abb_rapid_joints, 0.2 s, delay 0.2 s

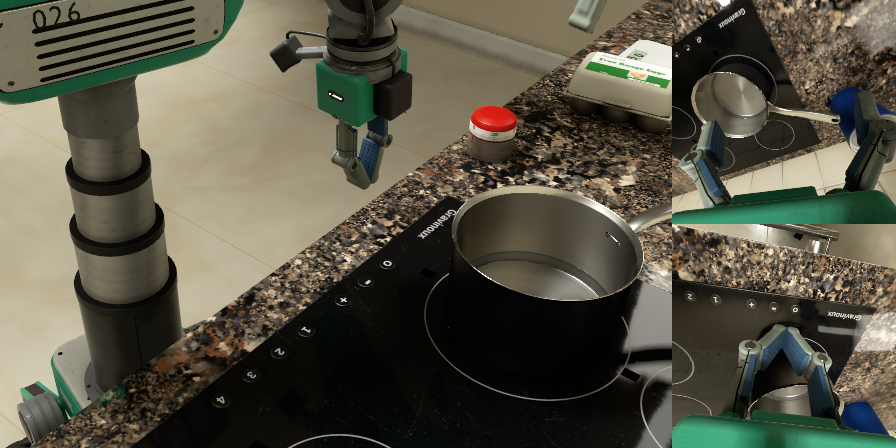R joints 132 -12 49 76 -27 -62 45, 478 89 138, -3 9 -100, -19 98 9, 0. L joints 149 3 -2 70 -1 -78 -3, 575 330 286, 0 0 -100, 0 100 0, 116. Torso joints 307. Camera 1001 -357 582, -63 50 -59, 60 80 3
T_ROB_R: MoveAbsJ [132.1,-11.6,49.5,76.0,-27.1,-62.3,44.6], vmax, fine, tool0;
T_ROB_R: g_MoveTo 0.0;
T_ROB_L: MoveAbsJ [148.8,2.8,-2.4,70.5,-1.2,-78.1,-3.3], vmax, fine, tool0;
T_ROB_L: g_MoveTo 116.0;
Set_torso [307.5];

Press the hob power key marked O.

T_ROB_R: MoveAbsJ [123.4,-17.7,47.9,70.5,-29.6,-57.1,43.4], vmax, fine, tool0;
T_ROB_L: MoveAbsJ [148.9,2.7,-2.4,70.4,-1.1,-78.3,-3.2], vmax, fine, tool0;
Set_torso [306.6];
